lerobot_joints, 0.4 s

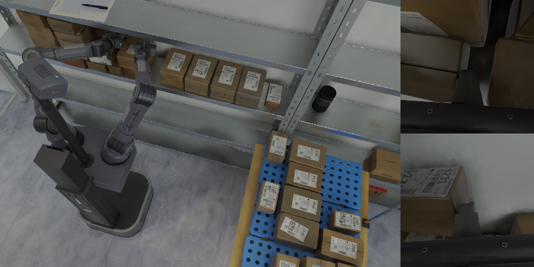R joints 9 22 24 97 66 -16 94, 660 -163 1237, 93 15 -34, 14 -99 -7, 0. L joints 1 40 43 88 66 -38 -95, 667 -7 1238, 91 -24 -34, 23 97 -7, 0. Torso joints 574. Base. Camera -573 -761 2583, 47 11 -87, 26 -97 2
{"right_j1.pos": 8.8, "right_j2.pos": 21.9, "right_j3.pos": 24.3, "right_j4.pos": 96.6, "right_j5.pos": 65.8, "right_j6.pos": -16.0, "right_j7.pos": 93.8, "right_grip.pos": 0, "left_j1.pos": 0.7, "left_j2.pos": 39.9, "left_j3.pos": 43.5, "left_j4.pos": 87.6, "left_j5.pos": 66.4, "left_j6.pos": -38.1, "left_j7.pos": -94.6, "left_grip.pos": 0, "t1.pos": 574.1, "forward.pos": 0.0, "left.pos": 0.0, "turn_left.pos": 0.0}

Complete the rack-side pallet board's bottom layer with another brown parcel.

{"right_j1.pos": 7.8, "right_j2.pos": 22.3, "right_j3.pos": 24.5, "right_j4.pos": 96.5, "right_j5.pos": 66.5, "right_j6.pos": -16.4, "right_j7.pos": 93.4, "right_grip.pos": 0, "left_j1.pos": 0.0, "left_j2.pos": 40.3, "left_j3.pos": 43.6, "left_j4.pos": 87.3, "left_j5.pos": 66.3, "left_j6.pos": -38.1, "left_j7.pos": -94.5, "left_grip.pos": 0, "t1.pos": 574.1, "forward.pos": 0.0, "left.pos": 0.0, "turn_left.pos": 0.0}
